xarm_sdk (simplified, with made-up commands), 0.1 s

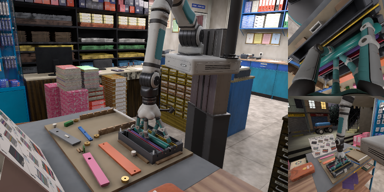R 392 273 59, -1 2 -100, 95 32 0, 22, tips 0 -22 147, 97 -32 142, 11 14 145, -10 14 145, -100 -32 140. Base. Camera 689 1080 485, -30 -91 -27, -95 31 2
arm.set_servo_cartesian([391.6, 273.1, 58.6, -179.8, -1.3, 108.5])
arm.set_gripper_position(119)
arm.move_thumb(0.0, -22.0, 147.0)
arm.move_index(97.5, -31.6, 141.7)
arm.move_middle(10.9, 13.9, 145.5)
arm.move_ring(-10.5, 14.2, 145.1)
arm.move_little(-99.6, -32.1, 140.3)
base.move(0.0, 0.0, 0.0)

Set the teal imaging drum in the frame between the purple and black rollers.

arm.set_servo_cartesian([391.3, 273.0, 57.3, -179.7, -1.3, 108.5])
arm.set_gripper_position(168)
arm.move_thumb(0.0, -25.9, 146.0)
arm.move_index(99.7, -32.2, 140.7)
arm.move_middle(14.9, 17.9, 145.5)
arm.move_ring(-14.5, 18.2, 145.1)
arm.move_little(-99.6, -32.0, 140.5)
